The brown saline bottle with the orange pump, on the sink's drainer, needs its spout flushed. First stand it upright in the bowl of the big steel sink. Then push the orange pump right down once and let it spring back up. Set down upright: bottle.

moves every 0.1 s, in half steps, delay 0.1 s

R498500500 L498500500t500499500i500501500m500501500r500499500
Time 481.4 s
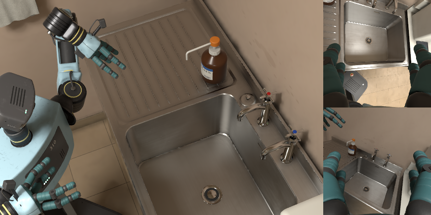C554 R417757378574507567566472430112t519434631i519566631m481566631r481434631e364820306 L443771486567573487529458414112t519566631i519434631m481434631r481566631e391784546

L504502504t500488500i500512500m500512500r500488500e494502500
L515508513502500502500e486504499
L534516531504498504500t500489500i500511500m500511500r500489500e484510501
L556528551506496506500t500489500i500511500m500511500r500489500e480514500
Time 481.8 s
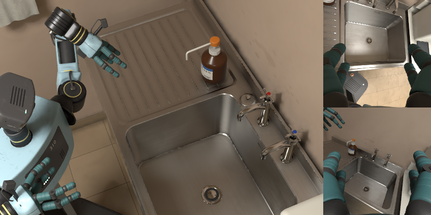C554 R417757378574507567566472430112t519434631i519566631m481566631r481434631e364820306 L445772488566574487530459414093t519554631i519445631m481445631r481555631e390785546

L573536568507494509500t500489500i500511500m500511500r500489500e492518503
L586542579509494511500t500490500i500511500m500511500r500489500e508520507
L590546583511494511500t500497500i500505500m500505500r500495500e515518507
L594548584511494511500t500487499i500521499m500521499r500479499
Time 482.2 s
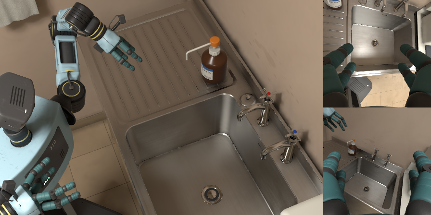C554 R417757378574507567566472430112t519434631i519566631m481566631r481434631e364820306 L459779500561579492534464413071t519543631i519456631m481456631r481544631e390788547

L594548584513492511500t500496500i500506500m500506500r500494500
L592546583513492511500t500485498i500521497m500521497r500479497
L592546585513492511500t500505500i500493500m500493500r500507500
L594546586511492511500
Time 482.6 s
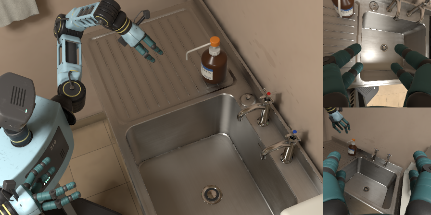C554 R417757378574507567566472430112t519434631i519566631m481566631r481434631e364820306 L475787514555583499539472412045t519532631i519471631m481471631r481529631e395788547

L594548586511492511500
L594548584511492509500
L594548584513494509500
L594546584513494509500
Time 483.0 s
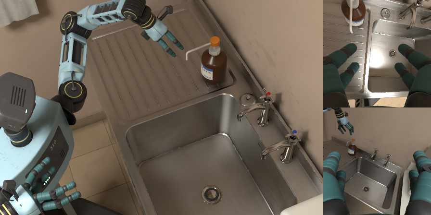C554 R417757378574507567566472430112t519434631i519566631m481566631r481434631e364820306 L492795528549587505544480412065t519541631i519459631m481459631r481541631e403787547

L594546584513494511500
L594546584513492511500
L586542577511492509500
L575538566510494507500
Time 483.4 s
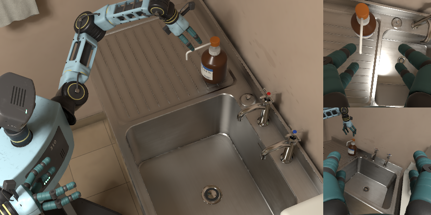C554 R417757378574507567565472430112t519434631i519566631m481566631r481434631e364820306 L508803542542590512548489413066t519541631i519459631m481459631r481541631e417789545

L564532557510496507500
L554530554508496507500
L550532552508494507500
L548530550508494505500e528448474
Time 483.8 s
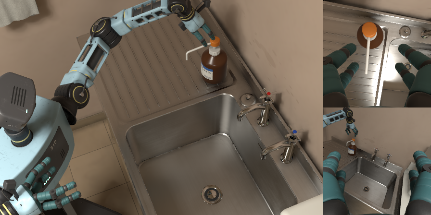C554 R417757378574507567565472430112t519434631i519566631m481566631r481434631e364820306 L518808551538591516550495414066t519541631i519459631m481459631r481541631e429792542

L549524544508496505500
L543516535506498502500
L536510527506498500500
L523506516
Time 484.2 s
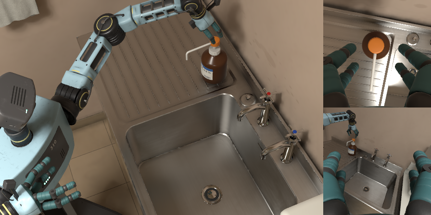C554 R417757378574507567565472430112t519434631i519566631m481566631r481434631e364820306 L526813558534592520552500415066t519541631i519459631m481459631r481541631e434783536

hold
hold
hold
hold
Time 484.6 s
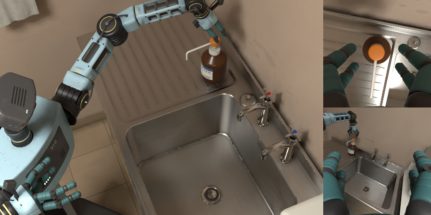C554 R417757378574507567566472430112t519434631i519566631m481566631r481434631e364820306 L527813559535591521552500415066t519541631i519459631m481459631r481541631e435782535

hold
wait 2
L494496498
hold
hold
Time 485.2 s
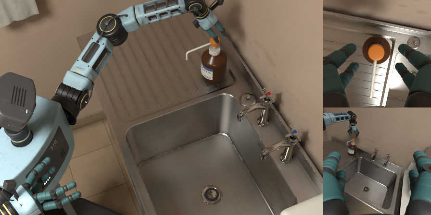C554 R417757378574507567566472430112t519434631i519566631m481566631r481434631e364820306 L527813559535591521552500415066t519541631i519459631m481459631r481541631e435782535

hold
L496500500t500499500i500501500m500501500r500499500
L498512502t500495500i500504500m500504500r500496500
L500530504
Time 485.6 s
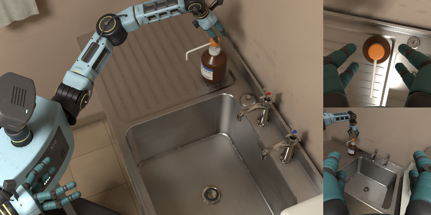C554 R417757378574507567566472430112t519434631i519566631m481566631r481434631e364820306 L527813559535591521552500415064t519540631i519460631m481460631r481540631e435782535

L504558504t500495500i500504500m500504500r500496500
L504582504t500495500i500505500m500505500r500495500
L502596504i500505500m500505500r500495500
L500598502t500499500i500502500m500502500r500498500
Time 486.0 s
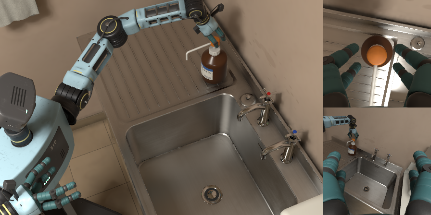C554 R417757378574507567566472430112t519434631i519566631m481566631r481434631e364820306 L528826560534591522553500415052t519534631i519465631m481465631r481535631e434788538

L498584500t500493499i500510498m500510498r500490498
L496570498t500499500i500501500m500501500r500499500
L496548496500500500500t500494499i500509498m500509498r500491498
L496532498t500502500i500498500m500498500r500502500
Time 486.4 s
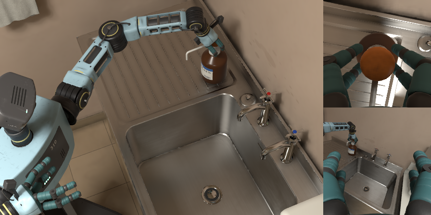C554 R417757378574507567566472430112t519434631i519566631m481566631r481434631e364820306 L528839560535591521552500415044t519530631i519470631m481470631r481530631e433796540

hold
hold
hold
hold
L496498498t500495500i500505500m500505500r500495500
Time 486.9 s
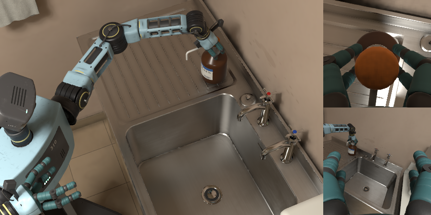C554 R417757378574507567566472430112t519434631i519566631m481566631r481434631e364820306 L529841560534591521553500415047t519532631i519469631m481469631r481531631e434797540

Lt500488500i500511500m500511500r500489500
Li500511500m500511500r500489500
Lt500495500i500505500m500505500r500495500
Lt500494498i500511497m500510497r500490497
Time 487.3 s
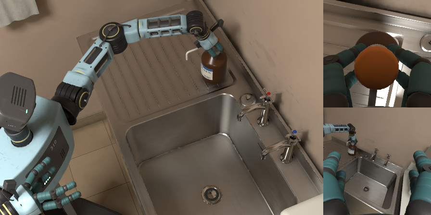C554 R417757378574507567566472430112t519434631i519566631m481566631r481434631e364820306 L529841560534591521553500415030t519523631i519476631m481478631r481521630e433797540

Lt500485494i500526490m500524491r500477491
Lt500482493i500529488m500527489r500474489
L496494500m500525489
L496492500t500483493i500529487m500527488r500474488
L496484500t500480491i500532484m500530485r500471485
L496474498t500478490i500535481m500533483r500467483
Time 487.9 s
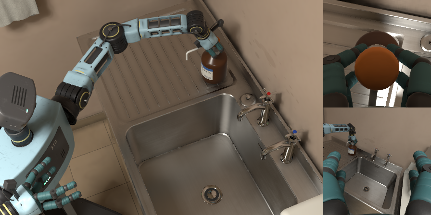C554 R417757378574507567566472430112t519434631i519566631m481566631r481434631e364820306 L529841560534592521552500415028t519522630i519478631m481479630r481521630e434797540

L496460498t499477489i500537479m500534481r500466481
L494446496
L490442493500500498500t499477490i500537480m500535481r500466481
L487440491
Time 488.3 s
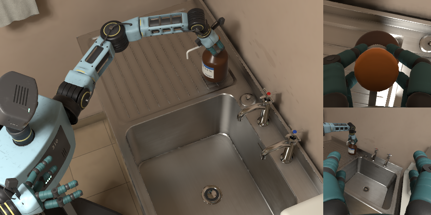C554 R418757379574507567566472430112t519434631i519566631m481566631r481434631e363820306 L529837561534592521553500415027t519521630i519478630m481480630r481520630e434794540

L489456493
hold
hold
hold
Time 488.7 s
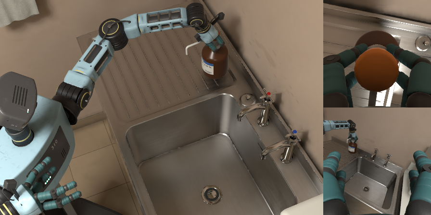C554 R417757378574507567566472430112t519434631i519566631m481566631r481434631e363820306 L529833560534592521553500415027t519521630i519478631m481480630r481520630e434792539

hold
hold
hold
hold
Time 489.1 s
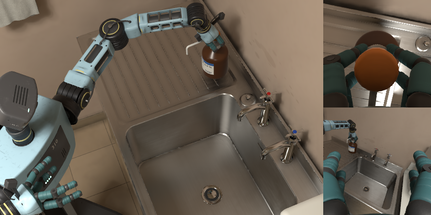C554 R417757379574507567566472430112t519434631i519566631m481566631r481434631e363820306 L529833560534592521553500415027t519521630i519478631m481480630r481520630e434791539

L488484495
L487482493
hold
hold
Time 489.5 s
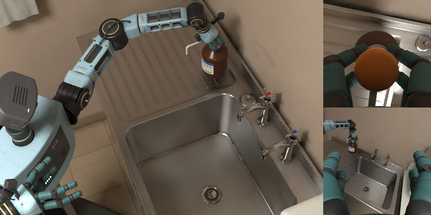C554 R418757379574507567566472430112t519434631i519566631m481566631r481434631e363820306 L529832560534592521553500415027t519521630i519478631m481480630r481520630e433792539

hold
hold
L489482489
L486478477e500514504
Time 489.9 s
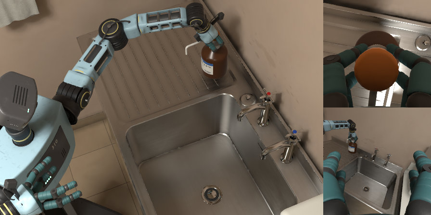C554 R418757379574507567566472430112t519434631i519566631m481566631r481434631e363820306 L528832560534592521553500415027t519521630i519478631m481480630r481520630e433792539

L479470456e495522508
L473462434e489522509
L467458409500504498500e477498510
L461458389500508498500e475476508
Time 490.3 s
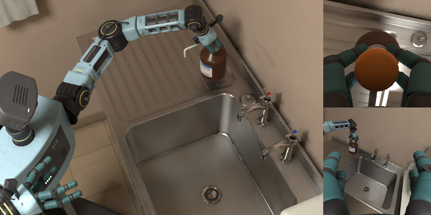C554 R418757379574507567566472430112t519434631i519566631m481566631r481434631e363820306 L526828551534592521552500415027t519521630i519478631m481480630r481520630e432795541

L453466376500514500500e471470508
L448476368500518502500e478472504
L448484364498522502500
L451488362498524502500
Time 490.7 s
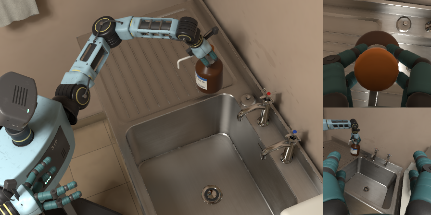C554 R417757378574507567566472430112t519434631i519566631m481566631r481434631e363820306 L519825530536591519544501410027t519521630i519478631m481480630r481520630e427790542

L453488362498526502500
L453490362498526502500
L453498362498526502500
L452508364498524502500
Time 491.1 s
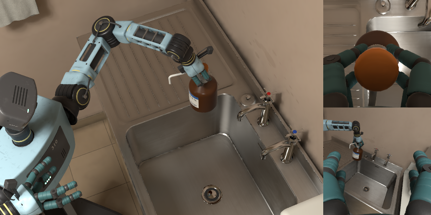C554 R417757378574507567566472430112t519434631i519566631m481566631r481434631e363820306 L513826507537592513531501405027t519521630i519478631m481480630r481520630e429791541

L454528370498524502500
L457548378498522502500
L464574397498520502500
L468596417498516502500
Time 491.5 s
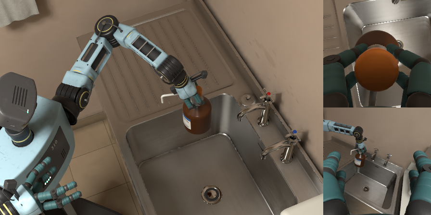C554 R417757378574507567566472430112t519434631i519566631m481566631r481434631e363820306 L506834487538592508518501402027t519521630i519478631m481480630r481520630e433786538

L476614442
L481622462498506500500
L485626481
L487628491
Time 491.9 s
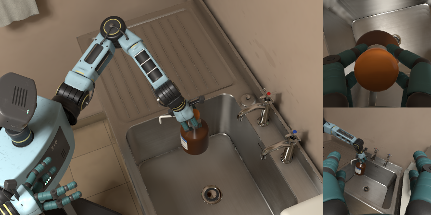C554 R417757378574507567566472430112t519434631i519566631m481566631r481434631e363820306 L504856479538592506514501401027t519521630i519478631m481480630r481520630e438785534

L488630495498502500500
L490630497
L492630497
L492628499
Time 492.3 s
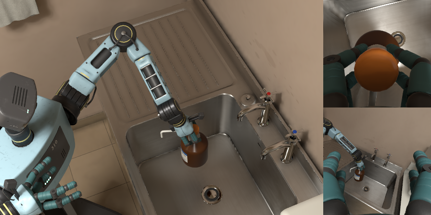C554 R417757378574507567566472430112t519434631i519566631m481566631r481434631e363820306 L504880479538592506514501401027t519521630i519478631m481480630r481520630e446787528

L490620499
L488610499e557532440
L488590499e551524438
L490570497e543518441
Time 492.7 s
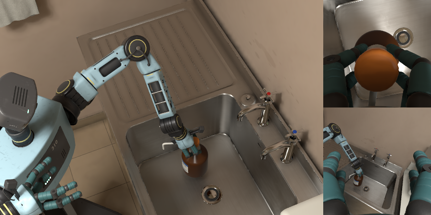C554 R417757378574507567566472430112t519434631i519566631m481566631r481434631e363819306 L504902479538593506514500401027t519521630i519478631m481480630r481520630e456793518

L490546497e534508445
L492526499e528496446
L492510501e522488452
L492502501e517488457
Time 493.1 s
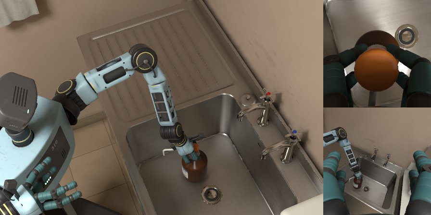C554 R417757378574507567566472430112t519434631i519566631m481566631r481434631e363820306 L504910478538593505513500401027t519521630i519478631m481480630r481520630e461793509

Le512490469
hold
hold
hold
